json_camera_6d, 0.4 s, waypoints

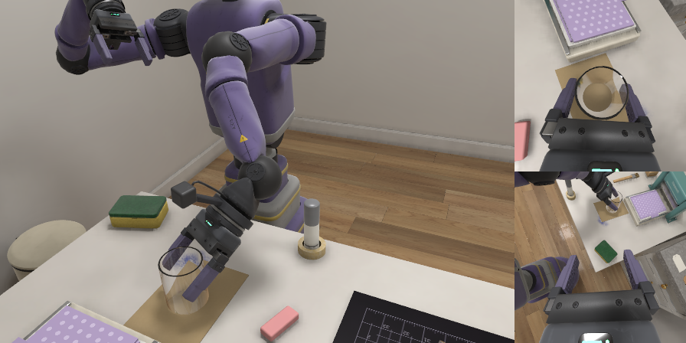R -235 -206 748, 44 86 -27, -71 15 -68, 68. L -108 146 582, -63 77 -9, -57 -38 73, 68. Camera 459, -6 -87 -49
{"right": {"position": [-0.235, -0.206, 0.748], "rotation": [0.547, -0.494, -0.676, -0.714, 0.147, -0.685], "gripper": 0.068}, "left": {"position": [-0.108, 0.146, 0.582], "rotation": [-0.533, -0.508, -0.677, -0.566, -0.381, 0.731], "gripper": 0.068}}

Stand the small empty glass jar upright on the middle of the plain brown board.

{"right": {"position": [-0.235, -0.207, 0.748], "rotation": [0.548, -0.495, -0.675, -0.713, 0.146, -0.685], "gripper": 0.068}, "left": {"position": [-0.098, 0.134, 0.583], "rotation": [-0.532, -0.509, -0.676, -0.566, -0.380, 0.732], "gripper": 0.068}}
